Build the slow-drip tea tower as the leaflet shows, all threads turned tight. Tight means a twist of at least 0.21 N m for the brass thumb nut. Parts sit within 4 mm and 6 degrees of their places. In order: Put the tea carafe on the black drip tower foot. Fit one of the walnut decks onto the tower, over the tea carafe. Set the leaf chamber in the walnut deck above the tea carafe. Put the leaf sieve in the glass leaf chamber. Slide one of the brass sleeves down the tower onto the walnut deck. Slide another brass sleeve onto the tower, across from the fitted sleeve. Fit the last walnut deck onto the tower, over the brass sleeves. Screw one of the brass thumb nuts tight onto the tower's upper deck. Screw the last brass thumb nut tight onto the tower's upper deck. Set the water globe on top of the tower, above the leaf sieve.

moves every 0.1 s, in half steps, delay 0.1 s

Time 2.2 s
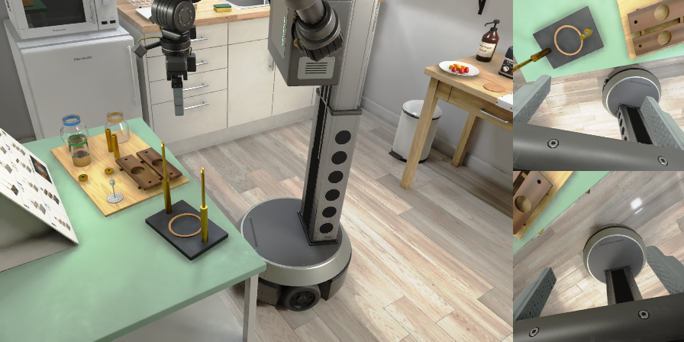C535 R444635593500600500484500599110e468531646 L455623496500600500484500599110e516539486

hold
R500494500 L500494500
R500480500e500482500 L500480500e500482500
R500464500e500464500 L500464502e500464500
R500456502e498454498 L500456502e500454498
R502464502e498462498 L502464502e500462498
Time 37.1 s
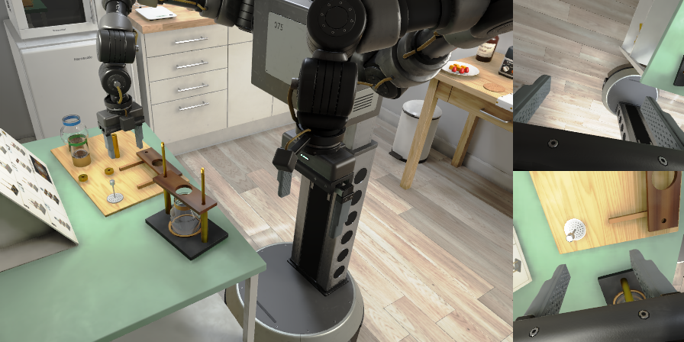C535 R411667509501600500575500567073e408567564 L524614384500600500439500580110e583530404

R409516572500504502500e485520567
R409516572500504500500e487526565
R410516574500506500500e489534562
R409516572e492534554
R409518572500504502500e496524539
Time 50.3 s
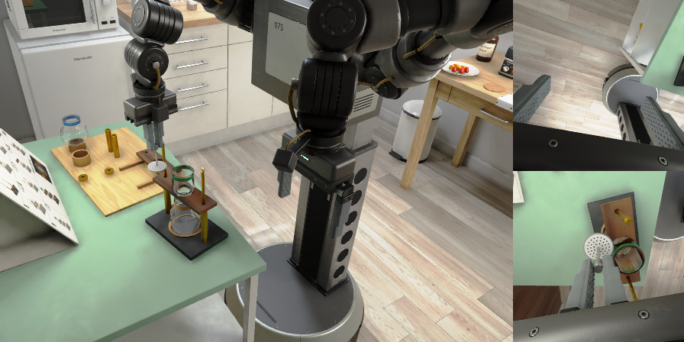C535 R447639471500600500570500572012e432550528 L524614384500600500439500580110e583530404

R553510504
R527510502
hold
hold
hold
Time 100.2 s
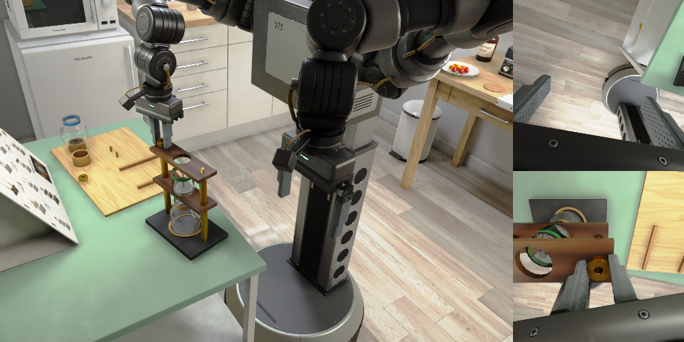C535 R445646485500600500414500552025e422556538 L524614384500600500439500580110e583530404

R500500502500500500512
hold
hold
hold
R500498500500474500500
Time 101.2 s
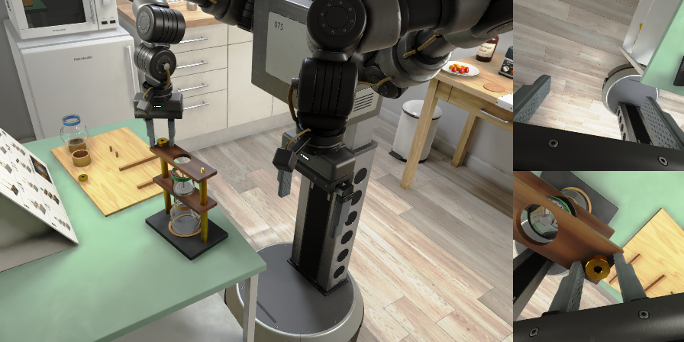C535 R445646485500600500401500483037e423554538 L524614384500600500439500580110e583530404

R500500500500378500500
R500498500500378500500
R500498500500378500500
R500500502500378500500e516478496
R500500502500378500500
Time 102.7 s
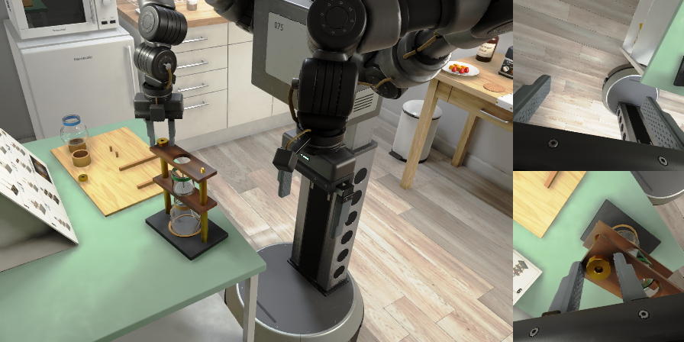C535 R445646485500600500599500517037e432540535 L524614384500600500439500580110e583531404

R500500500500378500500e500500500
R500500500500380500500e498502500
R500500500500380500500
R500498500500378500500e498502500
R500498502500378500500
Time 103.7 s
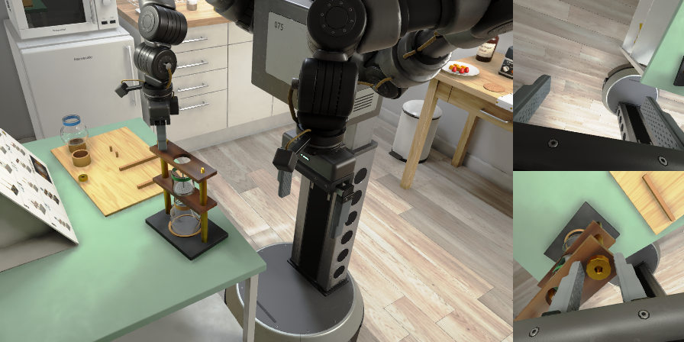C535 R446646485500600500480500598037e433539535 L524614384500600500439500580110e583530404

hold
hold
hold
hold
hold
R500500500500524500500
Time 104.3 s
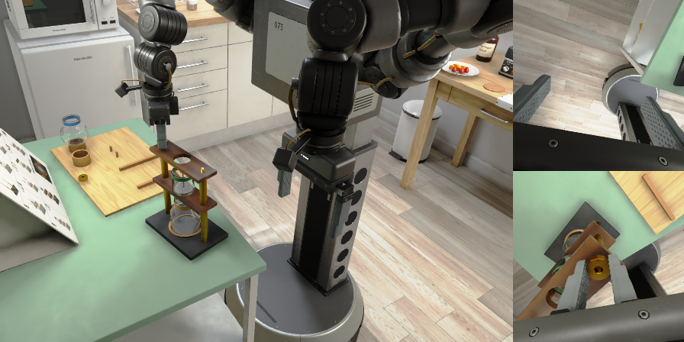C535 R445646485500600500481500598025e433539535 L524614384500600500439500580110e583530404

R500500500500570500500
R500500500500604500500
R500500500500620500500
R500500500500622500500
R500500500500622500500
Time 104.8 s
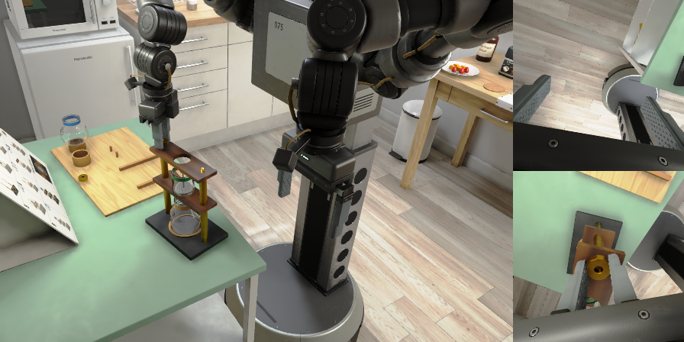C535 R445646485500600500550500587025e429544536 L524614384500600500439500580110e583530404

R500500500500620500500e486516504
R500500500500622500500
R500500500500622500500
R500500500500622500500
R500500500500622500500e490516503
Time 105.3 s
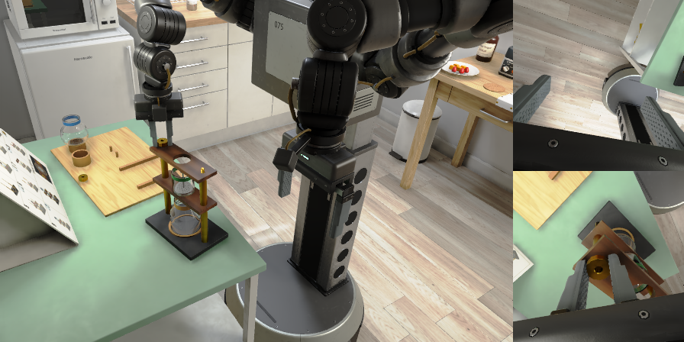C535 R446646485500600500599500511025e426547537 L524614384500600500439500580110e583530404

R500500500500622500500
R500500500500622500500
R500500500500620500500
R500500500500620500500e494516499
R500500500500622500500
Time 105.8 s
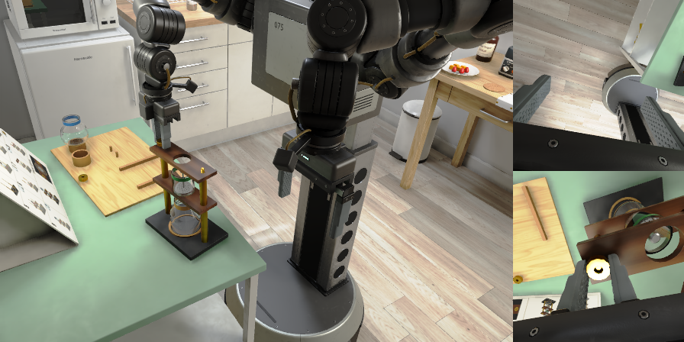C535 R446646485500600500560500420025e423552538 L524614384500600500439500580110e583530404

R500500500500622500500
R500500500500622500500e494514499
R500500500500622500500e504496497
R500500500500622500500
R500500500500620500500e500506498
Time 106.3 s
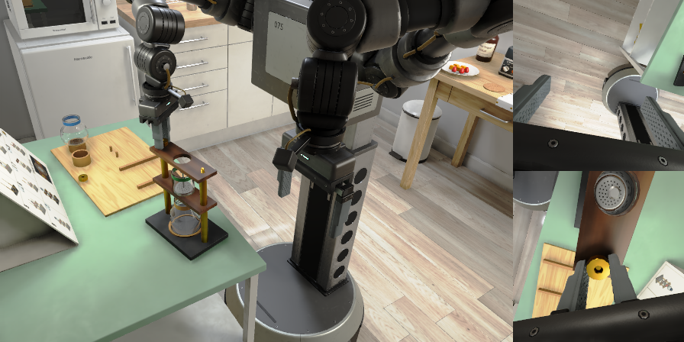C535 R446646485500600499459500409025e422555538 L524614384500600500439500580110e583530404

R500500500500620500500e504496497
R500500500500622500500e506490497
R500500500500622500500
R500500500500622500500
R500500500500622500500e494512501
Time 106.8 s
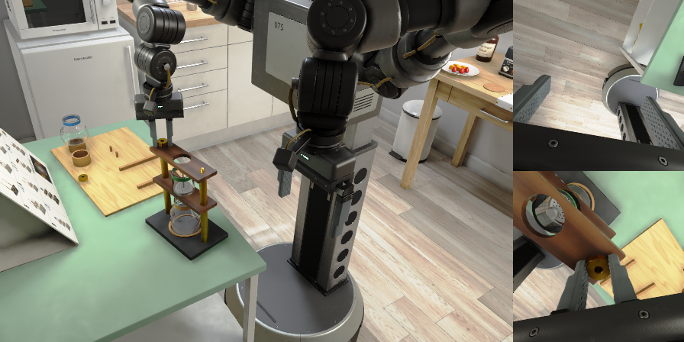C535 R445646485500600500400500499025e422556538 L524614384500600500439500580110e583530404

R500500500500598500500e502500498
R500500500500552500500
R500500500500516500500
hold
hold
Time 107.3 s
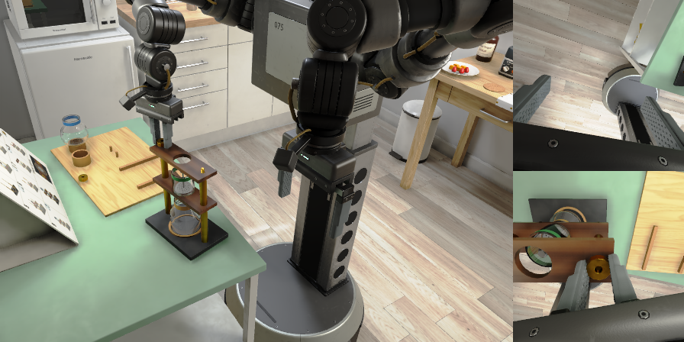C535 R445646485500600500414500551025e422556538 L524614384500600500439500580110e583531404

R500500500500500500512
hold
hold
hold
R500500502500492500500
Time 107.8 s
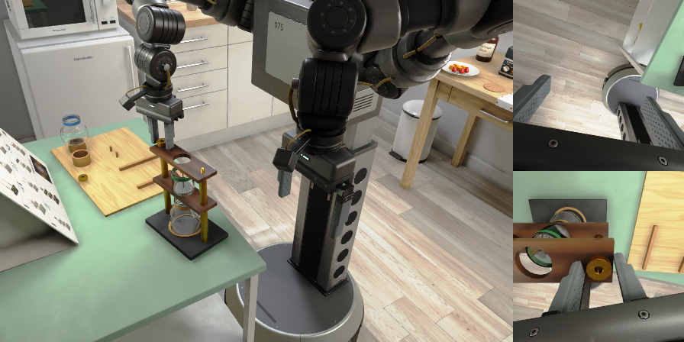C535 R445646485500600500414500552037e422556538 L524614384500600500439500580110e583530404

R500500502500452500500
R500500500500410500500
R500500500500386500500e510480499
R500500500500380500500
R500498500500378500500
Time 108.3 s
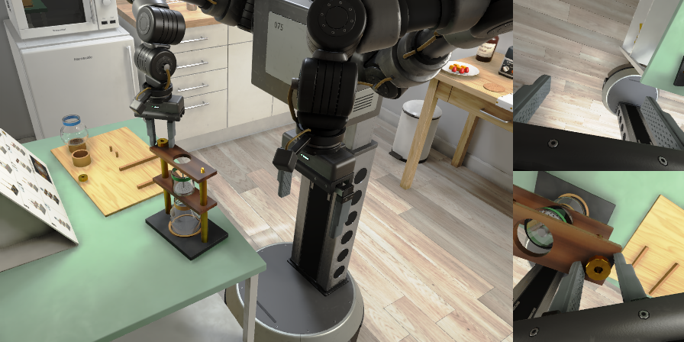C535 R445646485500600500400500493037e423553538 L524614384500600500439500580110e583531404

R500498500500380500500e512480496
R500500500500378500500
R500500500500378500500
R500500502500380500500e512482496
R500500502500380500500
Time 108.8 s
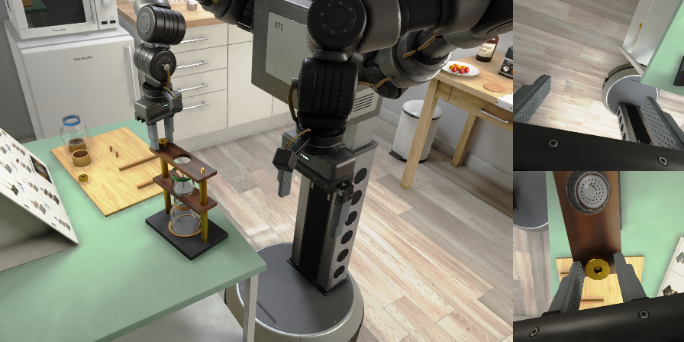C535 R445646485500600500456500410037e426549537 L524614384500600500439500580110e583530404

R500498500500378500500
R500500500500378500500e516480496
R500500500500378500500
R500500500500378500500
R500498502500380500500e514480496
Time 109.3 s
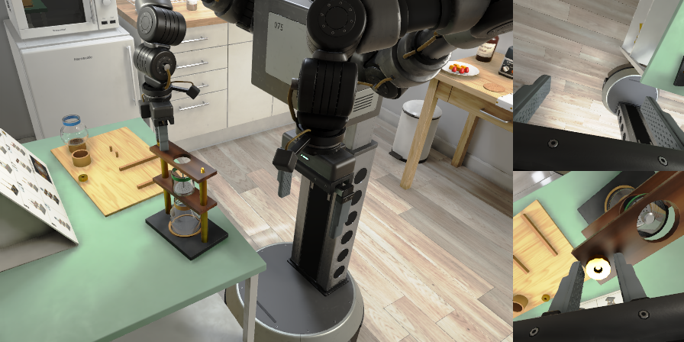C535 R445646485500600500547500412037e429545536 L524614384500600500439500580110e583531404

R500498502500378500500
R500500500500378500500
R500500500500378498500e518482495
R500498500500380498500e506492499
R500500500500378500500
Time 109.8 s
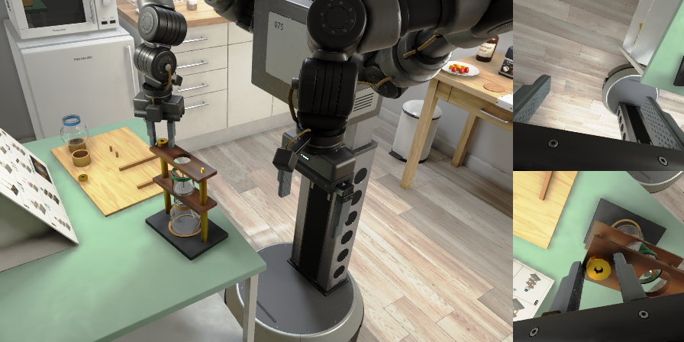C535 R445646485500600500600500507037e432540535 L524614384500600500439500580110e583530404

R500500500500380500500e502498500
R500500500500380500500e496504503
R500500502500378500500
R500500500500378500500e498500500
R500500500500378500500
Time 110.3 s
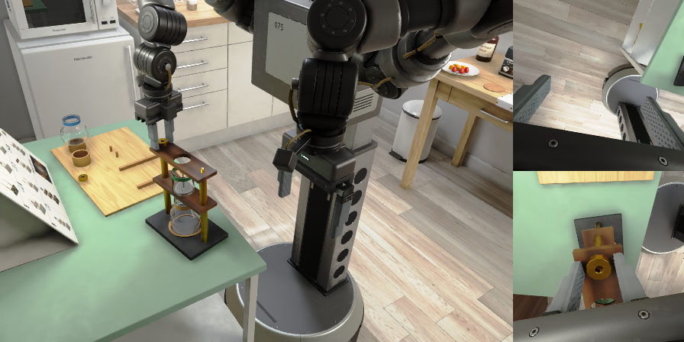C535 R445646485500600500553500585037e432540535 L524614384500600500439500580110e583530404

R500500500500386498500
R500500500500426500500
R500500500500468500500
R500498500
R500500502500500500463
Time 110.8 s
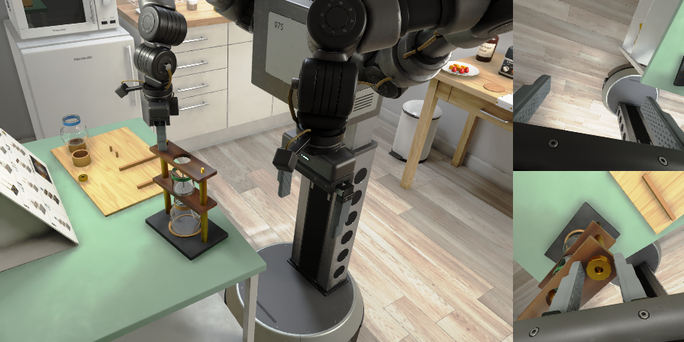C535 R445646485500600500481500598037e434539534 L524614384500600500439500580110e583530404

hold
R500500500
hold
hold
hold
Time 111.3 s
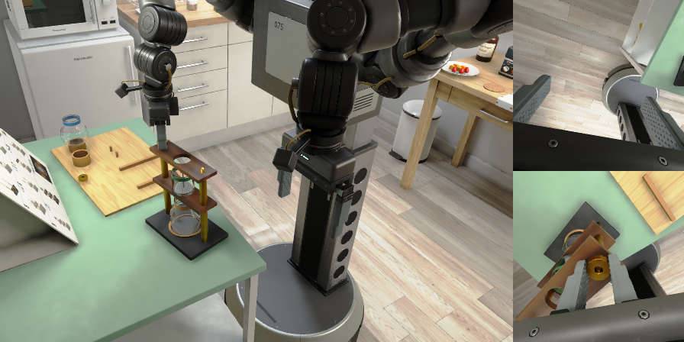C535 R445646485500600500480500598025e434539534 L524614384500600500439500580110e583530404

R500498500500508500500
R500498500500546500500
R500500500500590500500
R500500500500616500500
R500500500500620500500
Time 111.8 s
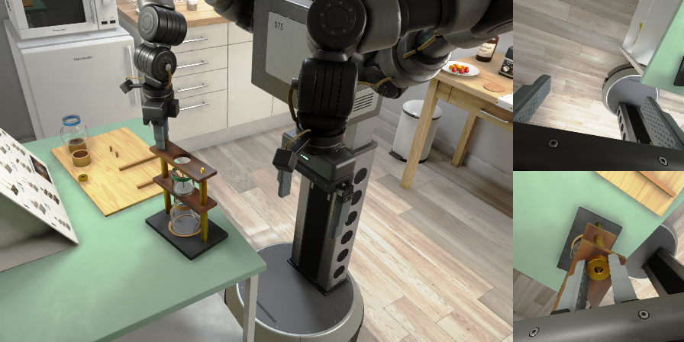C535 R445646485500600500521500598025e432540535 L524614384500600500439500580110e583530404

R500500500500622500500
R500500500500620500500
R500500500500622500500
R500500500500620500500e488516504
R500500500500622500500
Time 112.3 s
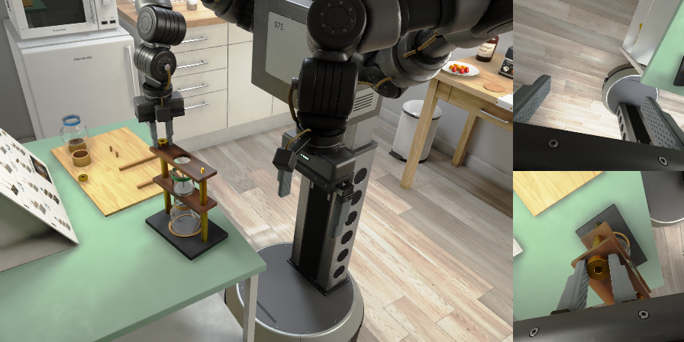C535 R446646485500600500598500521025e427547536 L524614384500600500439500580110e583530404

R500500500500620500500
R500500500500622500500
R500500500500622500500e492516501
R500500500500622500500
R500500500500622500500
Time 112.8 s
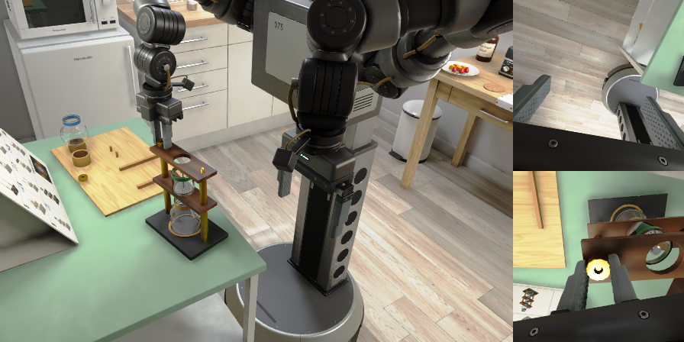C535 R446646485500600500568500426025e424551537 L524614384500600500439500580110e583530404

R500500500500622500500
R500500500500622500500e494516499
R500500500500622500500
R500500500500622500500e498508498
R500500500500620500500e504496497
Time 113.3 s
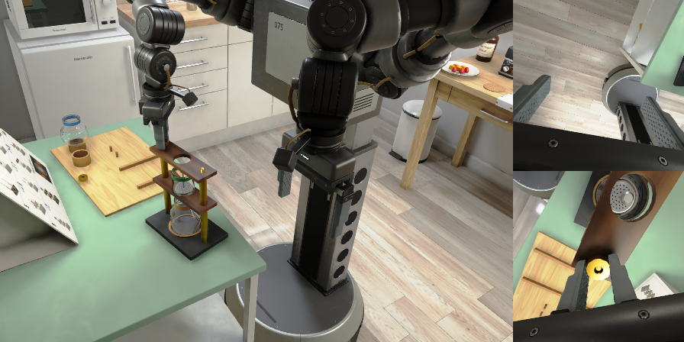C535 R446646485500600500480500402025e422555538 L524614384500600500439500580110e583530404

R500500500500622500500
R500500500500622500500e498504500
R500500500500620500500e504494497
R500500500500622500500
R500500500500622500500e498504500
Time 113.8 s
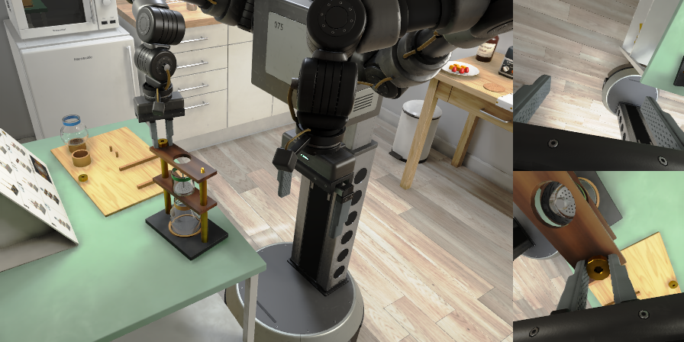C535 R446647485500600500405500468025e422555538 L524614384500600500439500580110e583530404

R500500500500620500500
R500500500500614500500
R500500500500576500500
hold
hold
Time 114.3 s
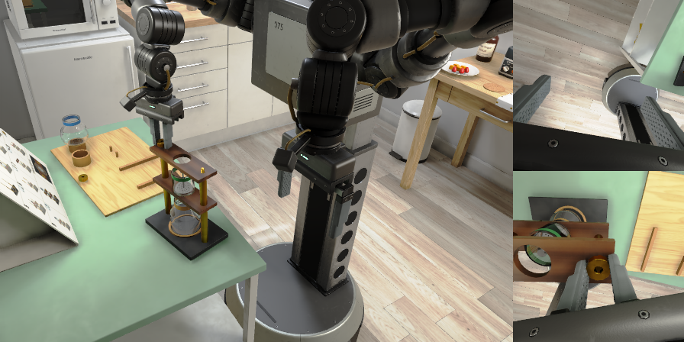C535 R445647485500600500414500550025e421558538 L524614384500600500439500580110e583530404

hold
R500500500500500500512
hold
hold
hold
R500498502500492500500
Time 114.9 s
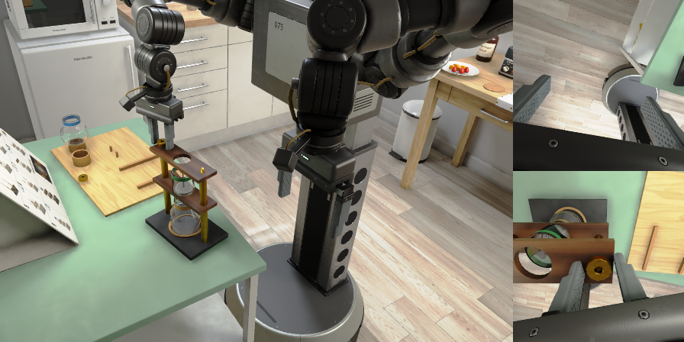C535 R445647485500600500414500551037e421558537 L524614384500600500439500580110e583530404

R500498502500456500500
R500500502500416500500e508482499
R500500500500392500500
R500500500500388500500
R500500500500386500500
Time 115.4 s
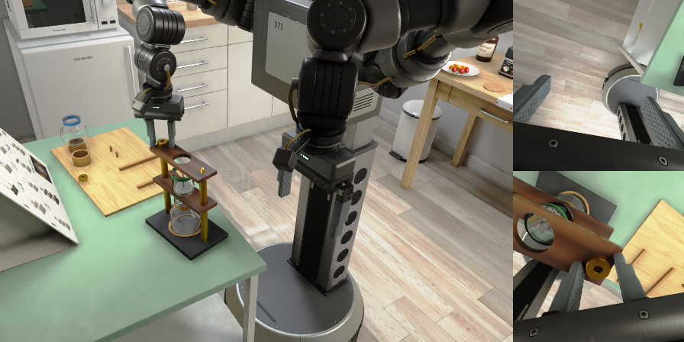C535 R445646485500600500401500487037e422555538 L524614384500600500439500580110e583530404

R500500500500386500500e510480499
R500498500500386500500
R500498500500386500500
R500500500500386500500
R500500500500384500500e512480496
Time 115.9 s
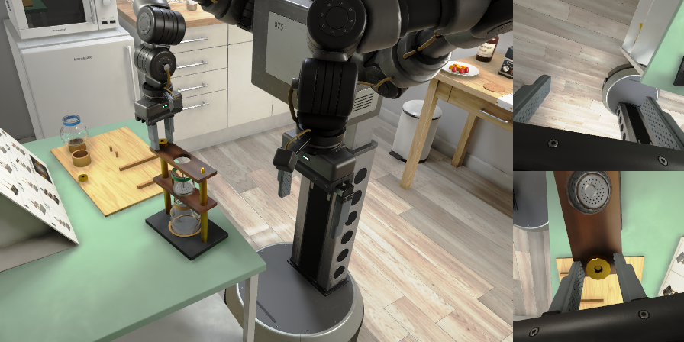C535 R446647485500600500447500415037e424552537 L524614384500600500439500580110e583530404

R500500500500386500500
R500500502500388500500
R500500502500386500500e514480498
R500498500500384500500
R500498500500384500500
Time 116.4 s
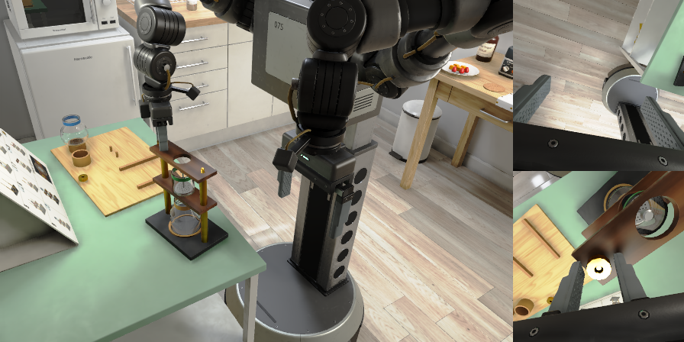C535 R445647485500600500550500414037e428546536 L524614384500600500439500580110e583531404

R500498500500386500500
R500500502500386500500e514482496
R500500500500388498500
R500500500500386500500
R500500500500386500500e517480493
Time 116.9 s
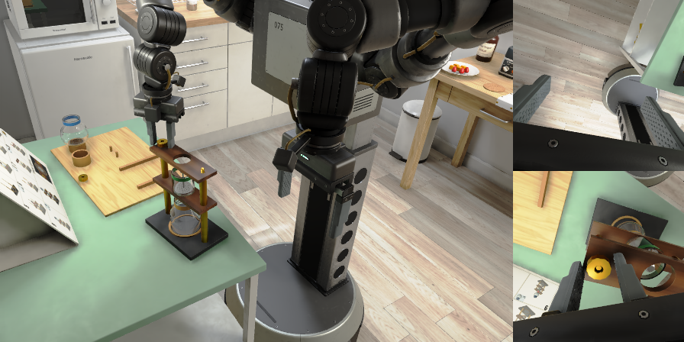C535 R445647485500600500600500494037e431542535 L524614384500600500439500580110e583530404

R500500500500386500500
R500500500500388498500e500498502
R500500502500386498500
R498500502500392500500e498502502
R500500500500430500500
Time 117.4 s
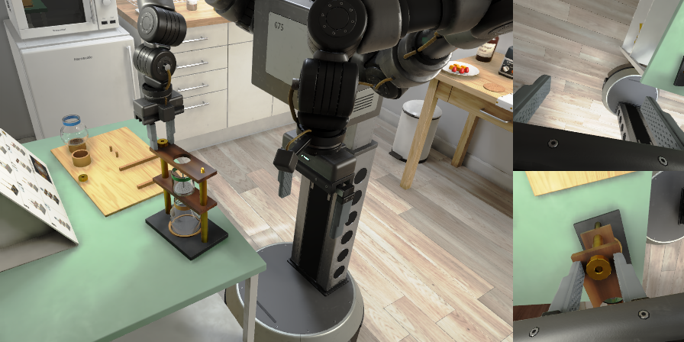C535 R445647485500600500568500573037e432540535 L524614384500600500439500580110e583531404

R502500500500472500500
hold
R500500500500500500493
hold
hold
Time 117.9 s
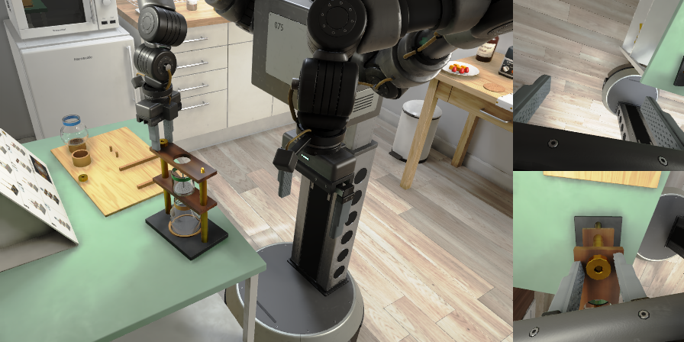C535 R445647485500600500551500586032e432540535 L524614384500600500439500580110e583531404

R500500500500500500493
hold
R500498500500500500493
hold
hold
R500498500500508500500
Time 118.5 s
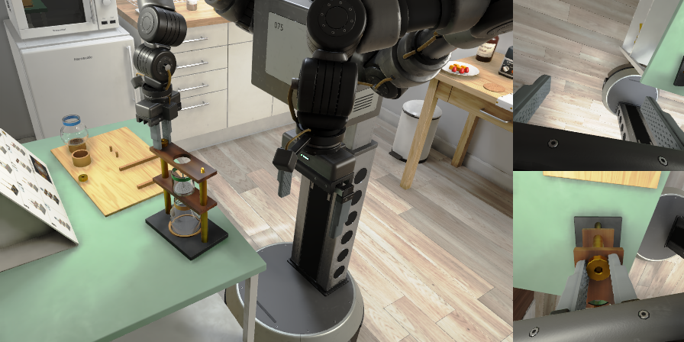C535 R445647485500600500551500586025e432540535 L524614384500600500439500580110e583531404

R500498500500544500500
R500498500500586500500
R500500500500610500500
R500500500500616500500
R500500500500616500500e488514504
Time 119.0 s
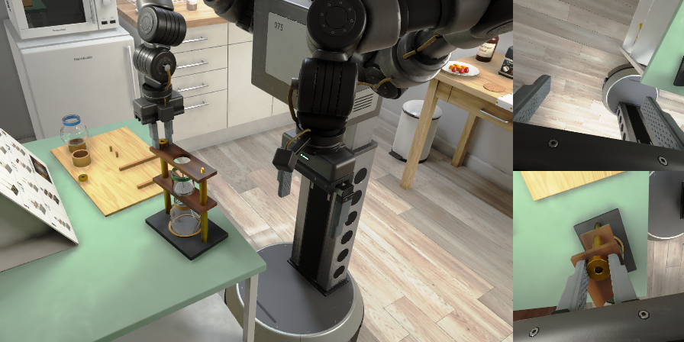C535 R445647485500600500590500544025e429544536 L524614384500600500439500580110e583531404

R500498500500616502500
R500498500500616502500
R500498500500616500500
R500500500500614500500
R500500500500616500500
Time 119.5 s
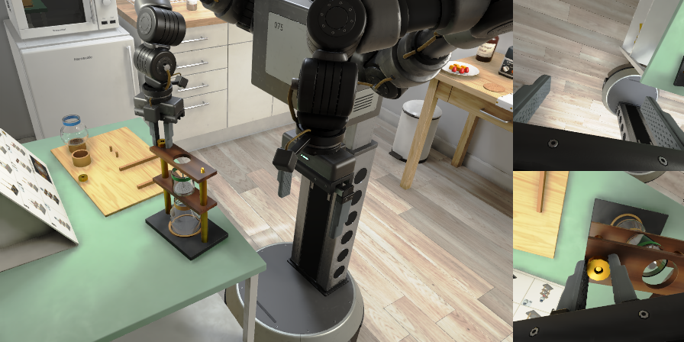C535 R446647485500600500591500458025e427547537 L524614384500600500439500580110e583531404

R500500500500616500500e494514499
R498500500500614500500
R498500500500616500500
R498500500500616500500
R498500500500616500500
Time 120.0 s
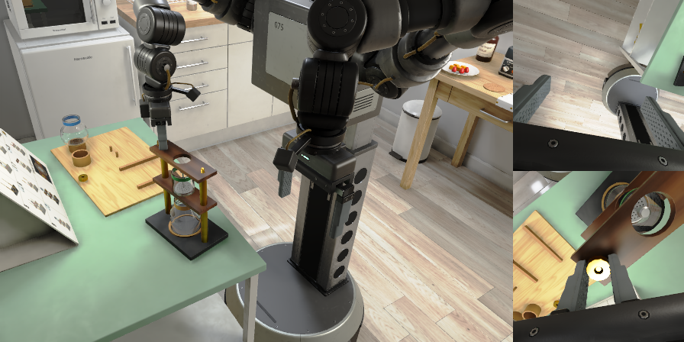C535 R446647485500600499514499401025e424552538 L524614384500600500439500579110e583530404

R498500500502616500500e496512499
R498500500502614500500
R498500500502616500500
R498500500502616500500e502498498
R498500500500610500500
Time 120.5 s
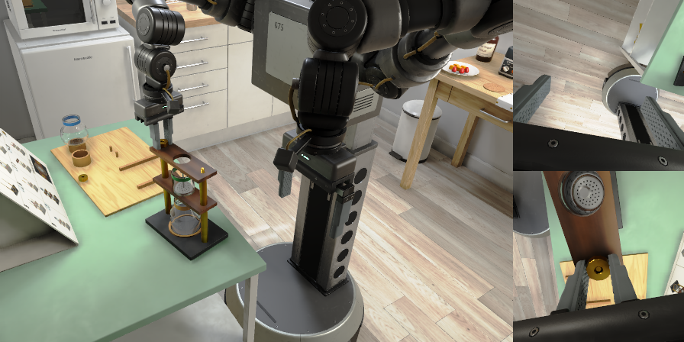C535 R446647485500600499425500434025e422556538 L524614384500600500439500579110e583531404

R498500500500572500500e504494497
R500500500500532500500
R500500500500510500504
hold
hold
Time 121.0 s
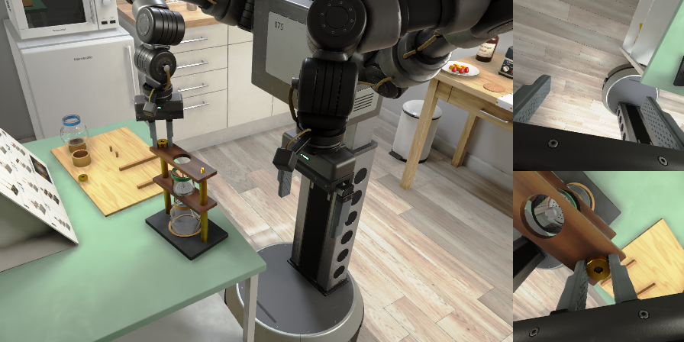C535 R446647485500600500402500479026e422555537 L524614384500600500439500580110e583530404

hold
hold
R500500500500502500517
hold
hold
hold
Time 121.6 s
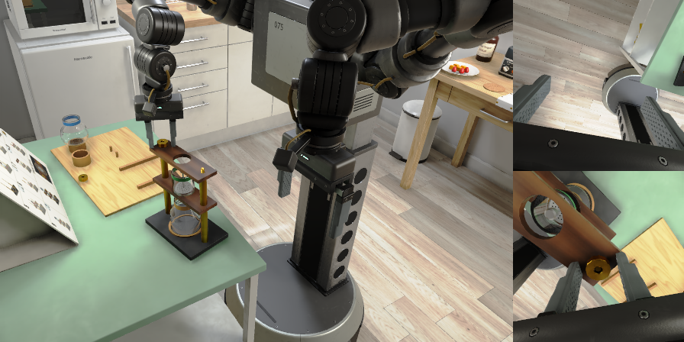C535 R445647485500600500402500480043e422555538 L524614384500600500439500580110e583530404

R500488502
R500472502500498500500
R485460508500484500500
R460460520500460500500
R436482534500438500500
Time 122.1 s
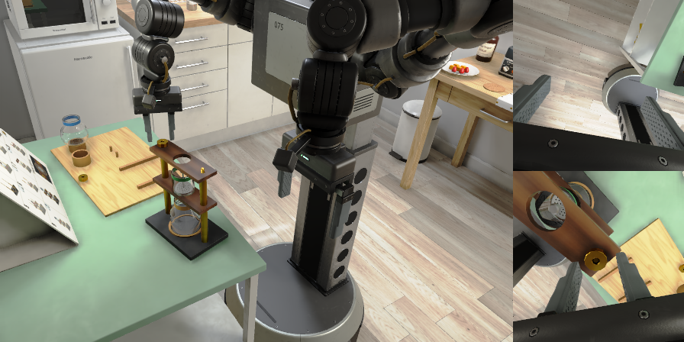C535 R444641486500600500404500473043e423552539 L524614384500600500439500580110e583530404

R421518540500424500500e477500550
R418550544500420500500e474518542
R417564542500420500500
R421568540500422500500
R423570540500422500500
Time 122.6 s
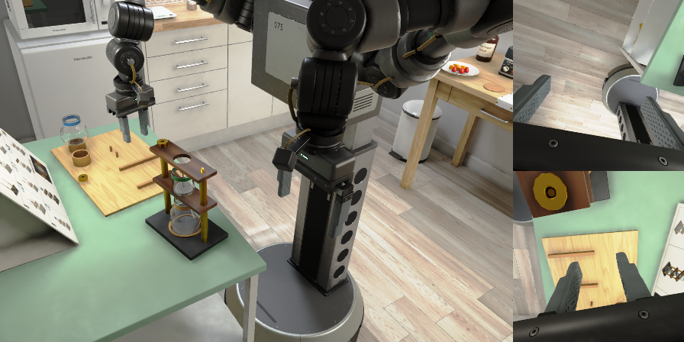C535 R423651496501600500444500417043e415555552 L524614384500600500439500580110e583530404

R421570540500422500500
R421568540498422502500e476548530
R423568540498424502509e475556534
R423570542498424500500e476562532
R421570542500422500500e478568531
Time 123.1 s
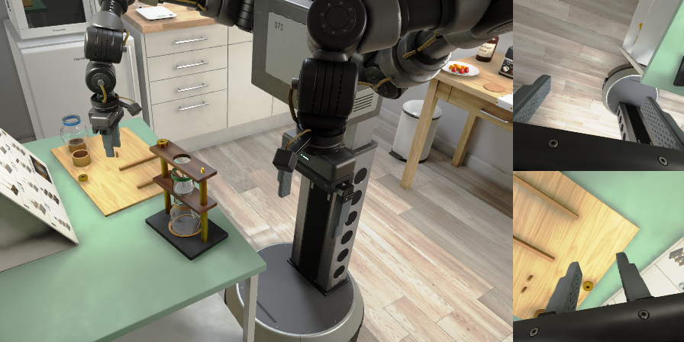C535 R405667505501600500501500400048e410565558 L524614384500600500439500580110e583531404

R421568540500422502500e483570523
R423568540500422502500e487566520
R423568540498424500500e492558513
R425566539498424500500e497562508
R429564537498428502500e497558505
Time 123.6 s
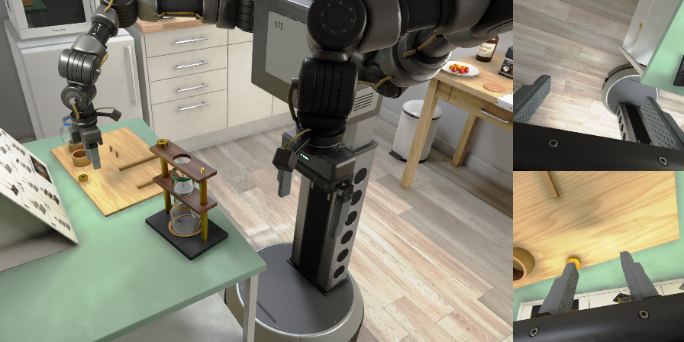C535 R385684516501600500562500422052e406581564 L524614384500600500439500580110e583530403

R440554529500440502500e504554497
R455540521500454502500e503540493
R473522512500472500500
R489508506
hold
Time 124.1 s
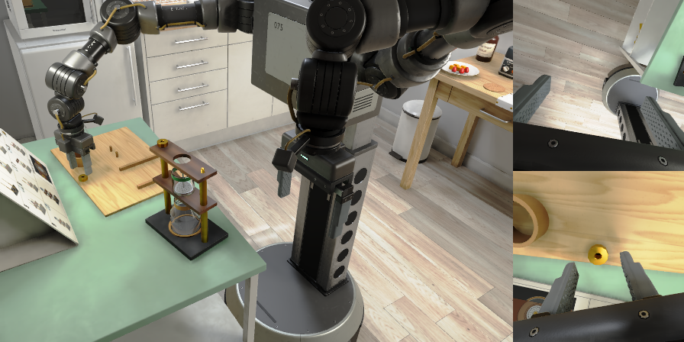C535 R373695522501600501588500453052e407593563 L524614384500600500439500580110e583530404

hold
hold
R500518500500498500500
R502534500
R502542500
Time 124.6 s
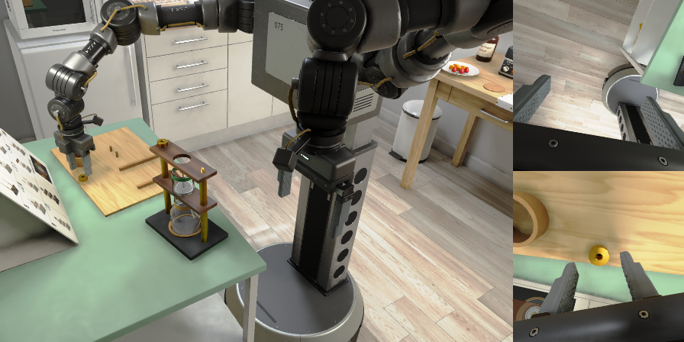C535 R374697522500600500588500453052e407594563 L524614384500600500439500580110e583530404

R500536500500502500460
R500524500498500500460
R500512502498500500460
hold
R502500500500500500464
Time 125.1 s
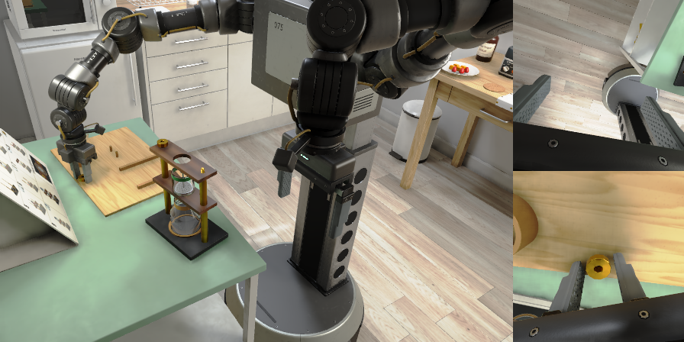C535 R374703521500600500588499453029e408599561 L524614384500600500439500580110e583530404

R500500500
hold
hold
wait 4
R502480500
R506460497500498500500
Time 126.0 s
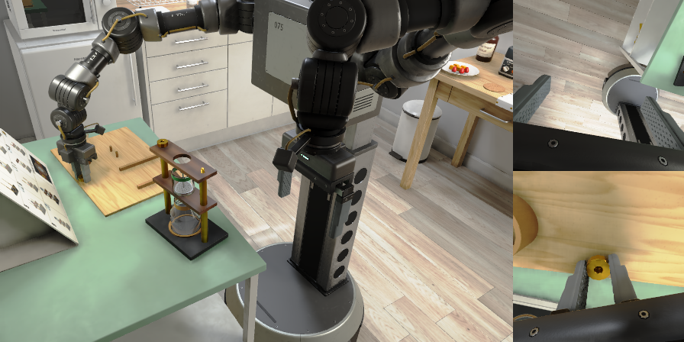C535 R374703522501600500588499453025e407598561 L524614384500600500439500580110e583530404

R518434487500486500500
R537422474500474500500
R555418462500460500500
R568424456502452500500
R574428453502448500500
